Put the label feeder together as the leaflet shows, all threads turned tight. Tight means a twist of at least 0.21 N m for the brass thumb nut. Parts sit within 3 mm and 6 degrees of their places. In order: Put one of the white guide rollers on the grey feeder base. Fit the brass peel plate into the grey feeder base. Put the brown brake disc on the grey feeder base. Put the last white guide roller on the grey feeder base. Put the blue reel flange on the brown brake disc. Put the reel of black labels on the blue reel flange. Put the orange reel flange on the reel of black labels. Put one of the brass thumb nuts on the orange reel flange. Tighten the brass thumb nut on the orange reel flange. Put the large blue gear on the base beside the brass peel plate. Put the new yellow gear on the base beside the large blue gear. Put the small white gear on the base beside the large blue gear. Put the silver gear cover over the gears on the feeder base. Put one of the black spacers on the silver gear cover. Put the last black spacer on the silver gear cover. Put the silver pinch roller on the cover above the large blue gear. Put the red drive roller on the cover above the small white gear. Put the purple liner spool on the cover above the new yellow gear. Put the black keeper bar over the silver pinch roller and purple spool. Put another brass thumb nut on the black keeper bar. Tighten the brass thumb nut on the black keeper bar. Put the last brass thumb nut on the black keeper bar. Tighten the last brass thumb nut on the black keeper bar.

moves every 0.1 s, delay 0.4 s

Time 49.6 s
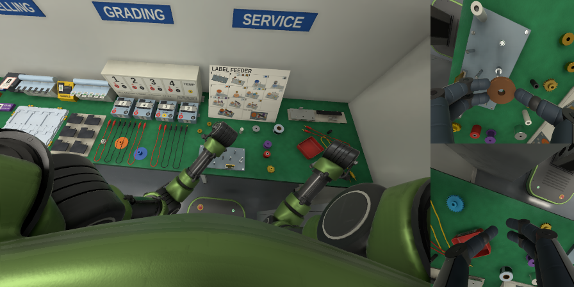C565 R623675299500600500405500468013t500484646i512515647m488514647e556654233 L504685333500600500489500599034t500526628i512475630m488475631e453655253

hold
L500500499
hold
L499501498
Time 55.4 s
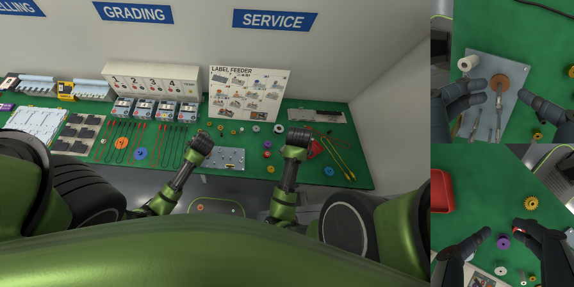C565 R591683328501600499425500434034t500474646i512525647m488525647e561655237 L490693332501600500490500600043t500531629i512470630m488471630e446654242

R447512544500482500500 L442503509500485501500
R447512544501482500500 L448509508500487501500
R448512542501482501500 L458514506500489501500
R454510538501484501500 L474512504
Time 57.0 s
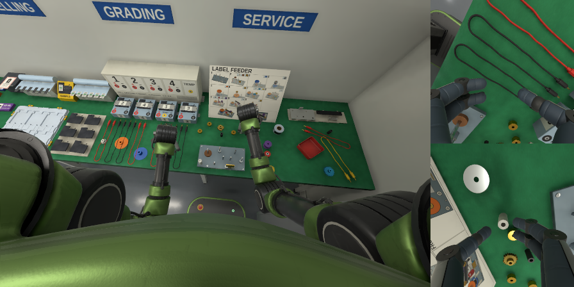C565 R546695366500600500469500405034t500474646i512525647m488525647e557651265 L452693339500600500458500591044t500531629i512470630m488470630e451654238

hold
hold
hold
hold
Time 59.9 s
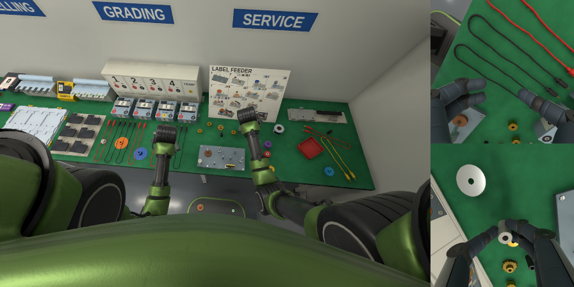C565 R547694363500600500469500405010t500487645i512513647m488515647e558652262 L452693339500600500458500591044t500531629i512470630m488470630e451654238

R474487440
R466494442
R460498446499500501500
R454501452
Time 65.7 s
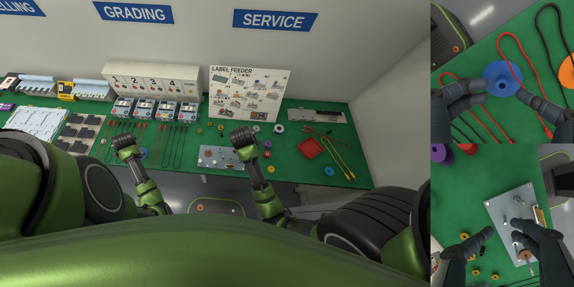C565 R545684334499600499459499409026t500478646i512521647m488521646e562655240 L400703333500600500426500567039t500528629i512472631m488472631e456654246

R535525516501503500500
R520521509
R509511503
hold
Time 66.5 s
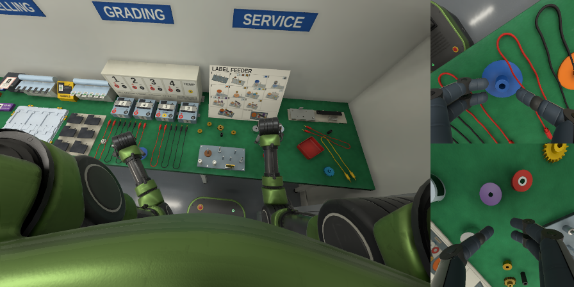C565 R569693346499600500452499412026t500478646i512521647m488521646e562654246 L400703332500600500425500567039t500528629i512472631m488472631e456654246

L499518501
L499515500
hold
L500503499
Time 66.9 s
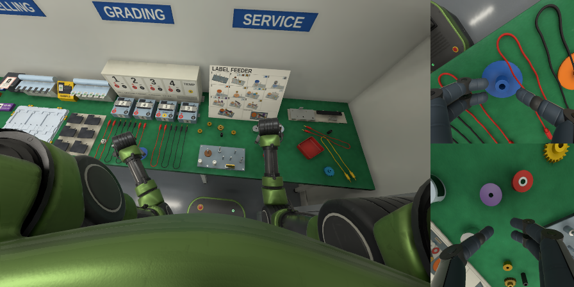C565 R569693346500600500452500412026t500478646i512521647m488521646e562654246 L400705333500600500426500567039t500528629i512472631m488472631e456654246

hold
hold
hold
Lt500495500i500505500m500505500
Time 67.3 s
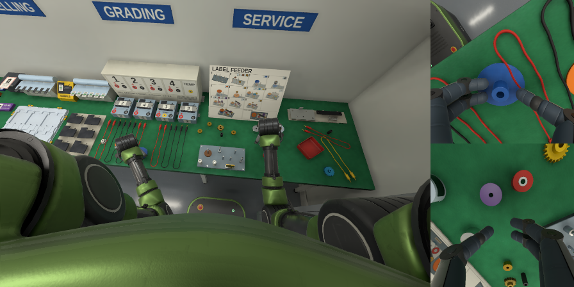C565 R569693346500600500452500412026t500478646i512521647m488521646e562654246 L400709333500600500425500567039t500528629i512472631m488472631e456654246

hold
Li500505500m500505500
Lt500495500i500505500m500505500
Lt500495500i500505500m500505500
Li500505500m500505500
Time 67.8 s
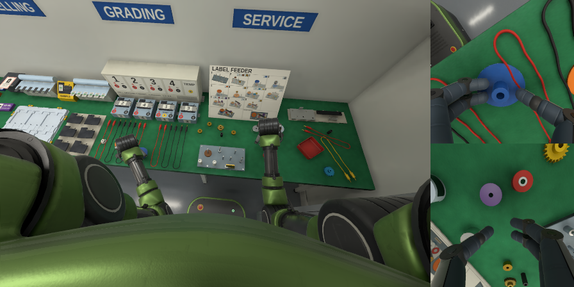C565 R569693346500600500452500412026t500478646i512521647m488521646e562654246 L400709333500600500425500567031t500524629i512476631m488476631e456654246

Lt500495500i500505500m500505500
Lt500496500i500505500m500505500
Lt500495500i500505500m500505500
Lt500499500i500501500m500501500
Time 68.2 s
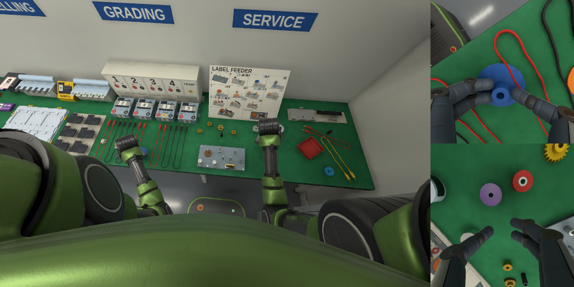C565 R569693346500600500452500412026t500478646i512521647m488521646e562654246 L400709333500600500425500567021t500519629i512482631m488481631e456654246

Lt500496497i500503498m500503498
Lt500492494i500506496m500506496
Lt500490493i500508495m500508495
Lm500508496
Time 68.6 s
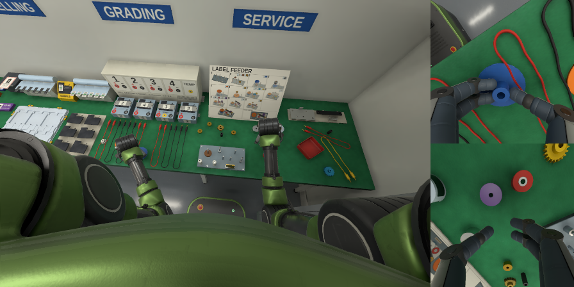C565 R569693346500600500452500412026t500478646i512521647m488521646e562654246 L400709333500600500425500567017t500518630i512484631m488483632e456654246

L502499499t500491495i500508496
L506499499500500500500t500491496
L510499498
L514499498t500493497i500507497m500507497
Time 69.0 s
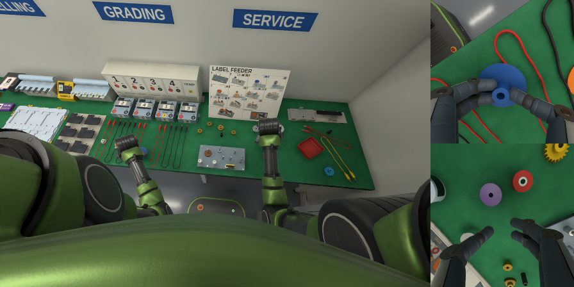C565 R569693346500600500452500412026t500478646i512521647m488521646e562655246 L400709333500600500426500567015t500516628i512484630m488484630e456654246

L514489498t500495498i500506497m500506497
L512471498
L514453498500501500500
L521443499500502500500
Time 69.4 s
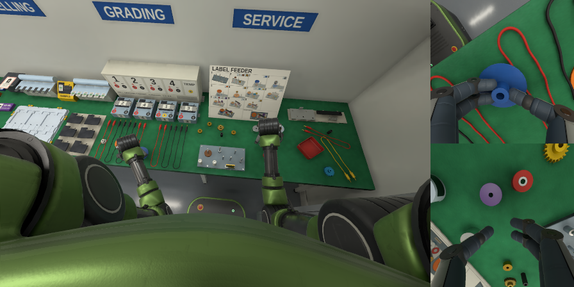C565 R569693346500600500452500412026t500478646i512521647m488521646e562654246 L403708332500600500426500567015t500516628i512484631m488484631e456654244

L534445499500503500500t500494498i500507497m500507497
L546453499500504499500t500493497i500508496m500508496
L556466498500506499500t500492497m500509496
L562478498500506499500t500492496
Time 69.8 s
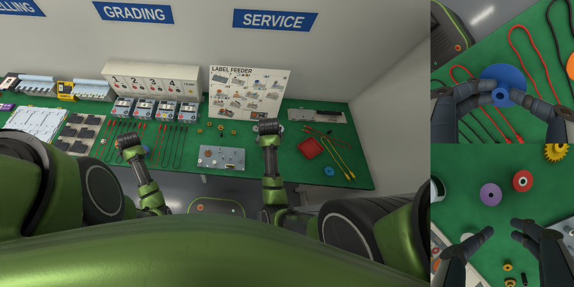C565 R569693346500600500452500412026t500478646i512521647m488521646e562654246 L408696332500600500426500567015t500516628i512484631m488484631e457654243

L564488499500507500500
L565495499499506499500
L565499499499507499500
L565501499500507499500
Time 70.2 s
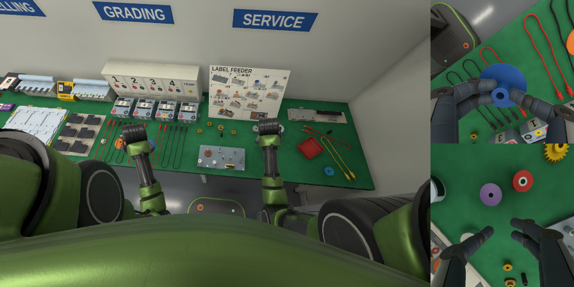C565 R569693346500600500452500412026t500478646i512521647m488521646e562654246 L425682332500600500430499572015t500516628i512484631m488484631e455654239

L566501499500507499500
L566501499500506499500
L566501499500506499500
L566502499500507499500
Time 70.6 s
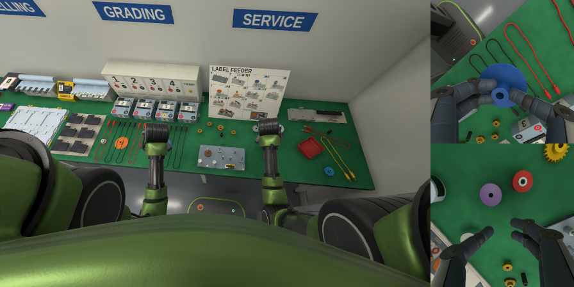C565 R569693346500600500452500412026t500478646i512521647m488521646e562654246 L448681332499600500436500577015t500516628i512484631m488484631e450653237

L566503499500507499500
L565505500500507499500
L560510500500506499500
L550515499499505499500
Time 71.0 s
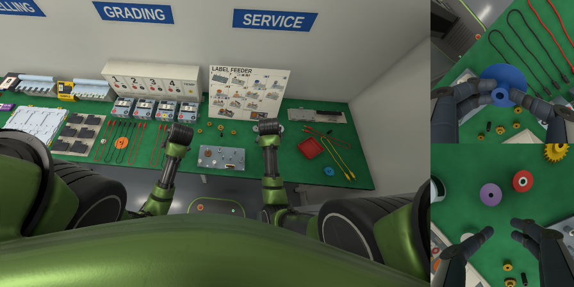C565 R569693346500600500452500412026t500478646i512521647m488521646e562654246 L471681331499600500442500582015t500516628i512484631m488484631e448654242

L535516498
L519510499500502499500t500493498i500509495m500509495
L507504499
hold
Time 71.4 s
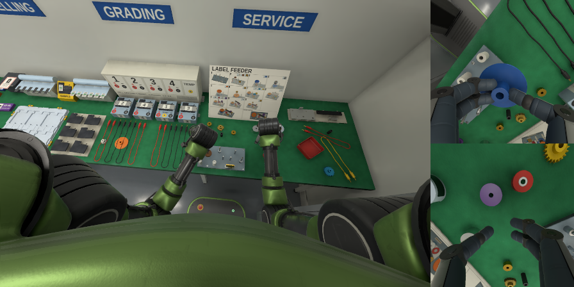C565 R569693346500600500452500412026t500478646i512521647m488521646e562654246 L492684331500600500449500586015t500516628i512484631m488484631e451655250

L499500499500500500500
Lt500496498i500506496m500507496
L499501500498500499500
L499503500494500497500
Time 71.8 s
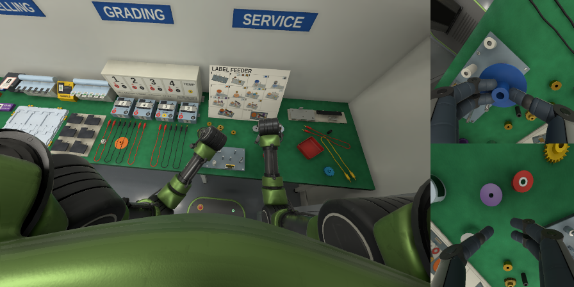C565 R569693346500600500452500412026t500478646i512521647m488521646e562654246 L497687331500600500450500587015t500516629i512484631m488484631e452655252

L498505500492500497500t500495498m500506496
L498506499
L499508499
L500510499
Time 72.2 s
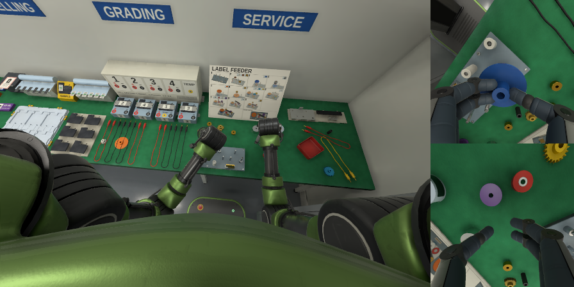C565 R569693346500600500452500412026t500478646i512521647m488521646e562654246 L496687331501600497450503587016t500517629i512485630m488484631e452655252

L500512499
L500512499
L500509499
L500506499
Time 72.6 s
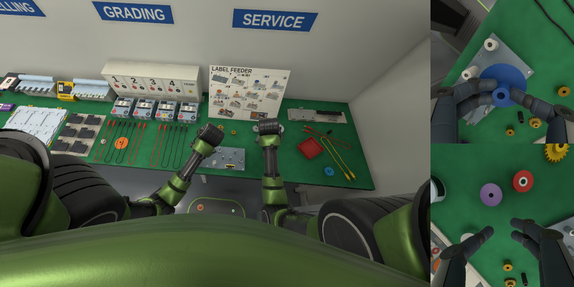C565 R569693346500600500452500412026t500478646i512521647m488521646e562654246 L496691331503600492450508586016t500517629i512485630m488484630e453655253

hold
L500502498
hold
L498501498
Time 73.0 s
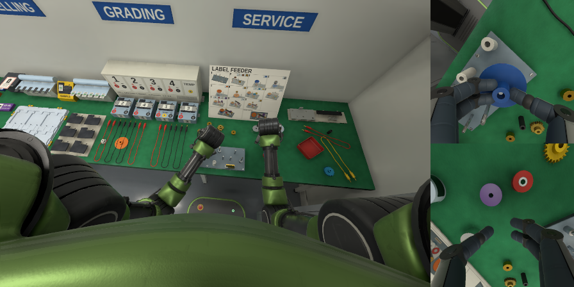C565 R569693346500600500452500412026t500478646i512521647m488521646e562654246 L496694331503600492450508586016t500517629i512485630m488484630e452655253

L498501499
L499501500
L500501501t500494498i500506497
L501501500t500493497m500507497
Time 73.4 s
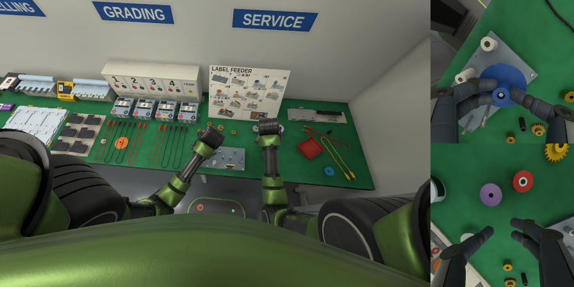C565 R569693346500600500452500412026t500478646i512521647m488521646e562654246 L496695330503600492450508586016t500517629i512485630m488484630e452655252

L502501499t500494498i500505497m500506497
L501501497
L499501497
L498501497t500494497i500506497
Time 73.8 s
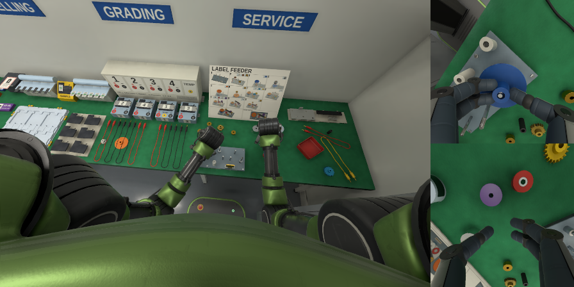C565 R569693346500600500452500412026t500478646i512521647m488521646e562654246 L496695331503600492450508586016t500517629i512485630m488484630e452655252

L498501499t500493497i500507497m500507497
L498501501t500492496i500507496m500508496
L499502501t500491496i500508496
L500503499
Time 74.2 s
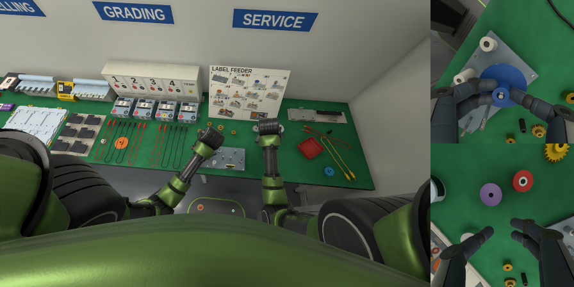C565 R569693346500600500452500412026t500478646i512521647m488521646e562654246 L496696330503600492450508586015t500517629i512485630m488484630e452655252

L500503498t500492496m500509495
L500503498t500495498i500506497m500506496
hold
hold
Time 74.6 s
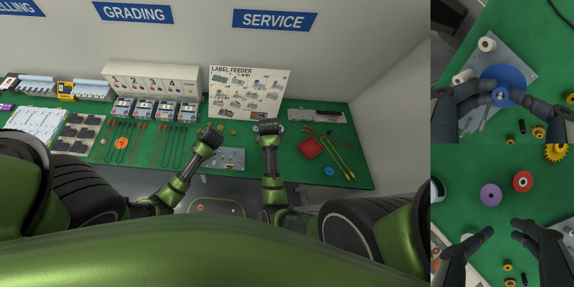C565 R569693346500600500452500412026t500478646i512521647m488521646e562654246 L496697331503600492450508586015t500516629i512485630m488484631e452655252

hold
L500506499500500499500
L500512499m500507497
L500517499t500494497
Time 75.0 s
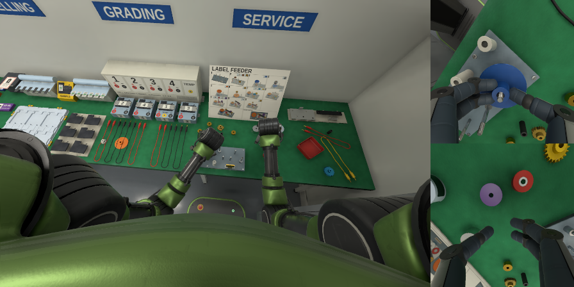C565 R569693346500600500452500412026t500478646i512521647m488521646e562654246 L496697330503600492450508586015t500516629i512485630m488484630e452655252

L500518499t500493496i500507496m500507496
L500512499t500493497
L500506499
hold
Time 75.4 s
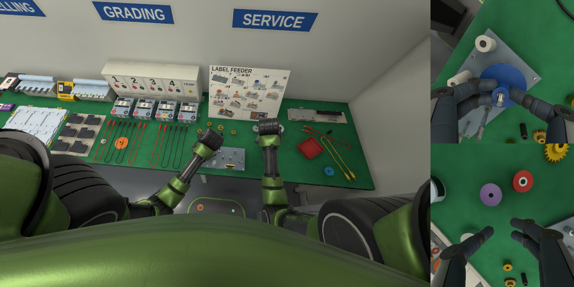C565 R569693346500600500452500412026t500478646i512521647m488521646e562654246 L496701330503600492450509586015t500516629i512485630m488484630e451655251

Lt500495498i500506497m500506497
hold
hold
Rt500493502i500508502m500508502
